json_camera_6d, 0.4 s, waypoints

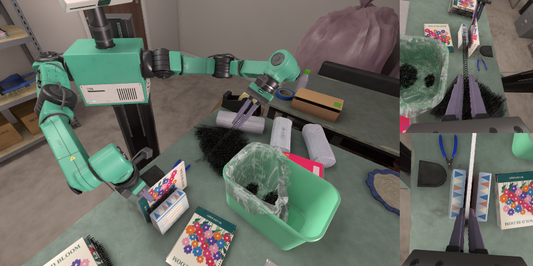R -164 204 633, 18 61 77, 76 41 -50, 6. L 130 -34 683, -53 78 33, -75 -62 25, 11. Camera 708, 1 -73 -68
{"right": {"position": [-0.164, 0.204, 0.633], "rotation": [0.625, -0.680, 0.384, 0.759, 0.414, -0.502], "gripper": 0.006}, "left": {"position": [0.130, -0.034, 0.683], "rotation": [-0.392, 0.114, -0.913, -0.749, -0.615, 0.245], "gripper": 0.011}}

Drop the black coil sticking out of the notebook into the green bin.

{"right": {"position": [-0.164, 0.206, 0.636], "rotation": [0.625, -0.680, 0.385, 0.760, 0.416, -0.499], "gripper": 0.004}, "left": {"position": [0.228, -0.022, 0.674], "rotation": [-0.421, 0.043, -0.906, -0.835, -0.409, 0.368], "gripper": 0.008}}
